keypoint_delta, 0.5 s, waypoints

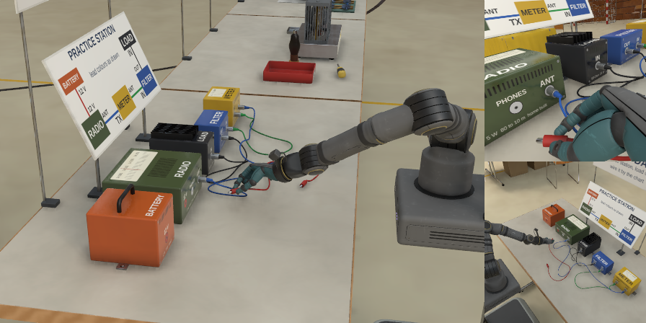R -6 766 1549, -75 61 -26, -32 0 95, 0, tips 11 32 103, 14 49 105, 6 38 53. Base. Camera 821, 0 41 91, 100 -1 0

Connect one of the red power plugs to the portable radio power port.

R441507406482499576498499578t506519492i503480491m500500500 B500500500
